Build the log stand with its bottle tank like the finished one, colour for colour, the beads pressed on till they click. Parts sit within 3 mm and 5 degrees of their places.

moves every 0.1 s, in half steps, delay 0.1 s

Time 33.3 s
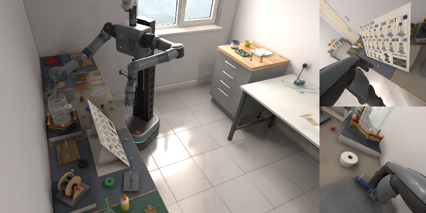C537 R310781621500600500493500400005t517536623i524557625m506557624r486543556e354722722 L459737577500600500504500600096t517513622i529394623m506393625r482393621e542668634

R499504517
R499504517501502498500
R499504517501504498500
R496504520 L499498502
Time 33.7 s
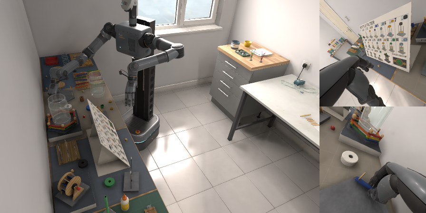C537 R310781623500600499491499400005t517537623i524557625m506558624r486543556e354724724 L459737577500600500504500600096t517513622i529394623m506393625r482393621e542668634

R495504522502504501500
R495504522t506534483i498477489m500483491
R496504523503504500500
R496504523
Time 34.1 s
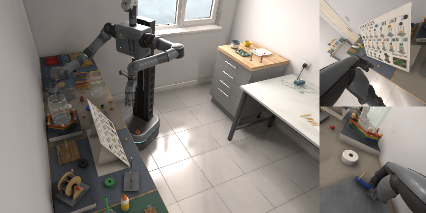C537 R310781625500600499489499401004t517537623i524558625m506558624r486543556e354725727 L459737576500600500504500600096t517513622i529394623m506393625r482393621e542668634

R496504520
R496504520503504500500
R497504519
R499504517
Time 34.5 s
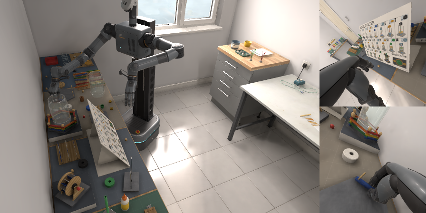C537 R310781628500600500487500401004t517537623i524558625m506558624r486543556e353726730 L459737576500600500504500600096t517513622i529394623m506393625r482393621e541668634

L500498503
hold
hold
hold
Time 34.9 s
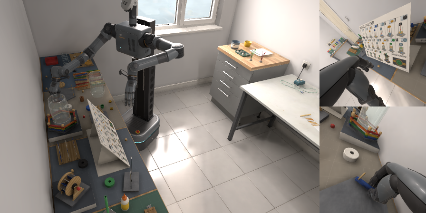C537 R310781629500600500486500401005t517537623i524557625m506558624r486543556e353726731 L459737577500600500504500600096t517513622i529394623m506393625r482393621e541668634

hold
hold
R499504502500500500500 L502500501
Rt506533484i498478490
Rt503517494i499489496m500492496
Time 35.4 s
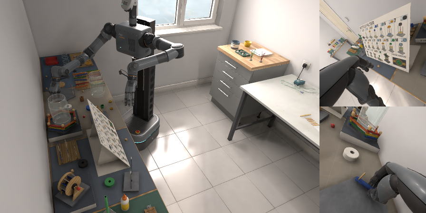C537 R309781630500600500486500401005t517536623i524557625m506557624r486543556e353726731 L459737577500600500504500600096t517513622i529394623m506393625r482393621e541668634

Rt500501500i500501500m500501500
Rt500499500
Ri500502500m500502500
R499504504t500499500i500502500m500502500 L498500499
